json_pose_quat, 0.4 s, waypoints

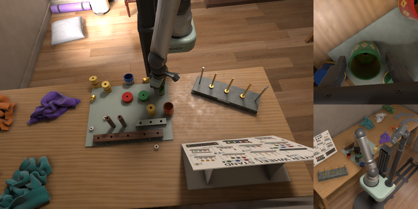R -87 -347 48, 0 0 -100, -46 -89 0, 66. Base. Camera -83 -857 833, -3 47 -88, 100 -6 -6
{"arm": {"position": [-0.087, -0.347, 0.048], "rotation": [0.001, -0.971, 0.238, 0.000], "gripper": 0.066}, "base": [0.000, 0.000, 0.000]}

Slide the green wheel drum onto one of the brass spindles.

{"arm": {"gripper": 0.038}}
